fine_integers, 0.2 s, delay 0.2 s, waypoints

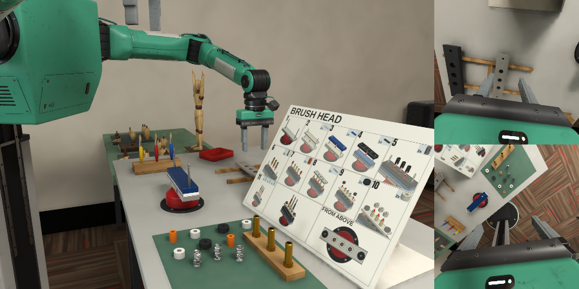R 396 -152 453, 0 0 -100, 0 -100 0, 110. L 583 283 111, 0 0 -100, -88 -48 0, 56. Base. Camera 632 -796 381, -15 96 -24, 99 15 -1
39600,-15197,45320,31408,5,-23,11000,58260,28294,11145,27015,-15998,-53,5553,0,0,0

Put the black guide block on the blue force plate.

39598,-15229,45305,31410,1,-14,11000,65027,35459,9907,27041,-15991,51,5553,2,25,2
